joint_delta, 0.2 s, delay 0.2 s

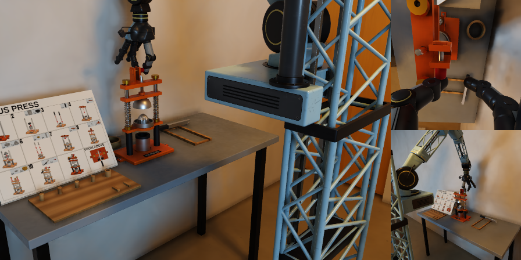R joints 18 37 26 104 -22 44 20, 719 20 334, 1 0 -100, 100 0 1, 26, tips 0 -25 176, 30 122 160, 0 24 178, -30 125 157. Torso joints 617. Base. Camera -520 963 629, 66 -67 -34, -71 -71 1

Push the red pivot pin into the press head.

R515482507495513521482501t500500500i500505496m500500500r500500500 B500500500
